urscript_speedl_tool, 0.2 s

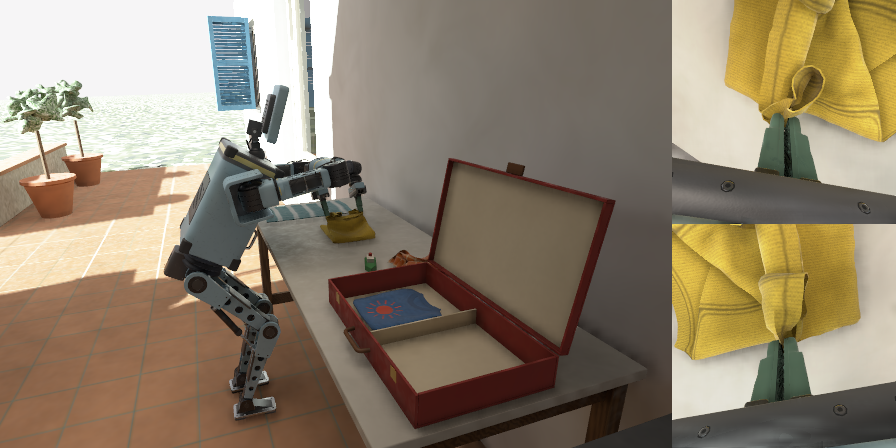R -61 573 1912, 26 95 -19, 30 -27 -92, 3. L 98 576 1966, 15 89 -43, -27 46 85, 3. Base. Camera 1480, -1 31 95, 100 3 0

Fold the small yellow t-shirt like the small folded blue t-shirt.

speedl(in_tool([-0.008, -0.086, 0.047, -0.09, 0.00, -0.01]), a=5) # right
rq_move(241) # right
speedl(in_tool([0.000, 0.091, 0.027, 0.09, 0.00, 0.01]), a=5) # left
rq_move(255) # left
set_base([0.000, 0.000, 0.00])
